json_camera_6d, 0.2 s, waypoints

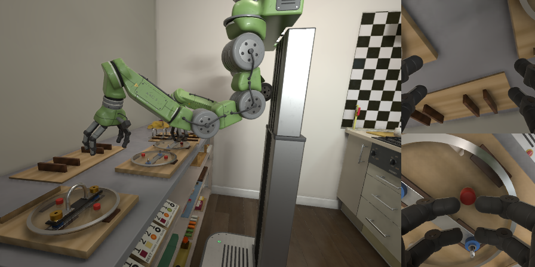R -123 47 1095, -3 98 21, 55 19 -81, 13, tips 18 -14 130, 18 14 130, -18 14 131, -18 -14 131. L -326 41 667, -31 87 39, -57 16 -81, 96, tips 18 56 146, 18 -56 146, -18 -55 147, -18 56 147. Base. Camera 344, 3 -98 -22
{"right": {"position": [-0.123, 0.047, 1.095], "rotation": [0.835, -0.089, 0.542, 0.549, 0.191, -0.814], "gripper": 0.013, "thumb": [0.018, -0.014, 0.130], "index": [0.018, 0.014, 0.130], "middle": [-0.018, 0.014, 0.131], "ring": [-0.018, -0.014, 0.131]}, "left": {"position": [-0.326, 0.041, 0.667], "rotation": [0.761, 0.475, -0.442, -0.569, 0.162, -0.806], "gripper": 0.096, "thumb": [0.018, 0.056, 0.146], "index": [0.018, -0.056, 0.146], "middle": [-0.018, -0.055, 0.147], "ring": [-0.018, 0.056, 0.147]}, "base": [0.000, 0.000, 0.000]}

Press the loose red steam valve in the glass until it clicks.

{"right": {"position": [-0.124, 0.047, 1.095], "rotation": [0.835, -0.089, 0.542, 0.549, 0.191, -0.814], "gripper": 0.006, "thumb": [0.018, -0.012, 0.130], "index": [0.018, 0.009, 0.130], "middle": [-0.018, 0.009, 0.131], "ring": [-0.018, -0.009, 0.131]}, "left": {"position": [-0.326, 0.041, 0.667], "rotation": [0.761, 0.474, -0.443, -0.569, 0.161, -0.806], "gripper": 0.096, "thumb": [0.018, 0.056, 0.146], "index": [0.018, -0.056, 0.146], "middle": [-0.018, -0.056, 0.147], "ring": [-0.018, 0.055, 0.147]}, "base": [0.000, 0.000, 0.000]}
